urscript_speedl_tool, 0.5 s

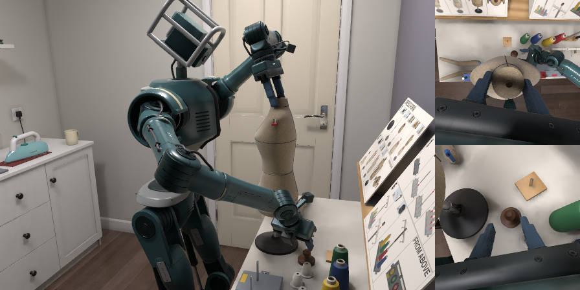R 232 559 958, 36 81 47, 79 0 -62, 46. L 179 158 1094, 30 94 -18, -53 1 -85, 55. Base. Camera 1437, -1 26 97, 100 2 0

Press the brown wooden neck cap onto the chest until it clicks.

speedl(in_tool([-0.001, 0.009, 0.097, -0.01, -0.01, 0.02]), a=5) # right
rq_move(148) # right
speedl(in_tool([0.000, 0.000, 0.000, 0.00, 0.00, 0.00]), a=5) # left
rq_move(161) # left
set_base([0.000, 0.000, 0.000])
